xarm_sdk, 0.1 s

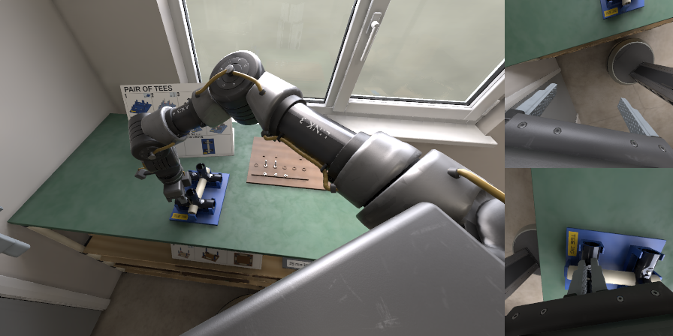R 530 30 77, 0 0 -100, 98 -20 0, 10. L 420 291 334, 0 0 -100, -87 -50 0, 110. Base. Camera 119 -32 656, 57 -27 -77, -43 -90 0
right.set_servo_cartesian([530.4, 29.6, 76.7, 180.0, 0.2, 78.4])
right.set_gripper_position(75)
left.set_servo_cartesian([420.1, 290.7, 333.6, -179.9, -0.2, -60.0])
left.set_gripper_position(850)
base.move(0.0, 0.0, 0.0)

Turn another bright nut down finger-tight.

right.set_servo_cartesian([533.3, 28.5, 76.5, 180.0, 0.2, 48.9])
right.set_gripper_position(68)
left.set_servo_cartesian([420.3, 290.4, 333.6, -179.9, -0.2, -60.0])
